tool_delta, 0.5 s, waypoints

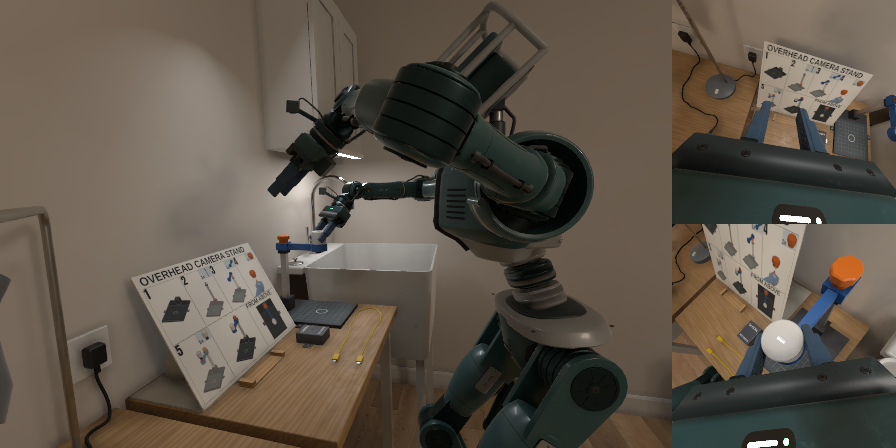R -68 165 1121, -61 70 -37, -53 -1 85, 48. L -110 0 681, -72 67 20, 27 0 96, 36. Base. Camera 1169, -1 11 99, 100 5 0

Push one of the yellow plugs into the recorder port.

R500500498500500500517 L500500500 B500500500
